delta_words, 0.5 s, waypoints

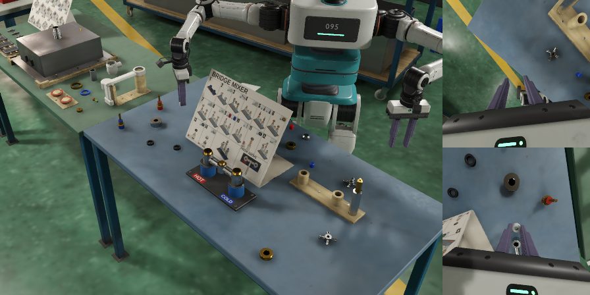R -169 1088 1754, 0 100 0, -25 0 97, 22. L 624 1017 1357, 0 100 -1, -100 0 -4, 40. Base. Camera 1168, 0 61 79, 100 0 0

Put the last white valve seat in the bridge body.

R right 9 up 50 near 172 ccw 19 close 10 L left 144 down 38 away 72 cw 7 open 12 B500500500
